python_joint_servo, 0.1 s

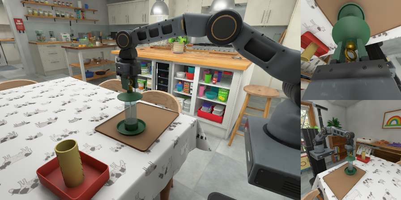R joints -5 52 51 0 76 -154, 664 57 226, 1 0 -100, -35 -94 0, 33. Torso joints 500. Camera 290 600 444, 41 -82 -40, -89 -45 1
arm.servo_j([-0.094, 0.915, 0.888, 0.000, 1.332, -2.695])
arm.gripper.move(0.033)
torso.move(0.500)

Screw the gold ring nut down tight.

arm.servo_j([-0.095, 0.916, 0.885, 0.000, 1.335, -2.791])
arm.gripper.move(0.013)
